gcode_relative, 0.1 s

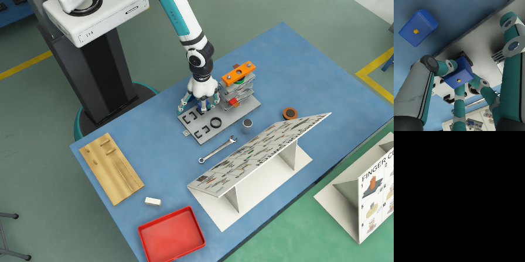R 561 136 52, 11 -2 -99, 99 -9 11, 24, tips 0 -19 146, 89 -29 145, 12 17 146, -12 17 146, -94 -30 144. Base. Camera 1035 -326 1025, -36 33 -87, 67 74 0

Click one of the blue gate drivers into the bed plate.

G91 G1 X0.1 Y0.2 Z-0.4 A0.0 B0.0 C0.0 S9.0
